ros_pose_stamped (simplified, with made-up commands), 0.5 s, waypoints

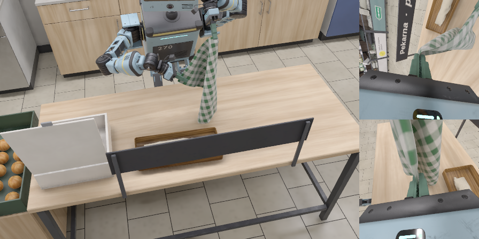R 581 -25 255, 19 80 -56, 98 -12 17, 3. L 603 119 502, 68 -2 -73, -73 2 -68, 2. Base. Camera 1953 -321 1386, -69 13 -71, 22 98 -3
right_pose: {position: {x: 0.5806, y: -0.0253, z: 0.2553}, orientation: {x: -0.636, y: -0.615, z: -0.394, w: 0.250}}
right_gripper: {position: 0.0026}
left_pose: {position: {x: 0.6027, y: 0.1195, z: 0.5017}, orientation: {x: -0.648, y: 0.666, z: -0.263, w: 0.258}}
left_gripper: {position: 0.0024}
base: {forward: 0.0000, left: 0.0000, turn_left: 0.000}

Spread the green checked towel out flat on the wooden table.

right_pose: {position: {x: 0.5841, y: -0.0824, z: 0.2950}, orientation: {x: -0.659, y: -0.640, z: -0.373, w: 0.130}}
right_gripper: {position: 0.0000}
left_pose: {position: {x: 0.6022, y: 0.1197, z: 0.5018}, orientation: {x: -0.648, y: 0.666, z: -0.263, w: 0.259}}
left_gripper: {position: 0.0000}
base: {forward: 0.0000, left: 0.0001, turn_left: 0.000}
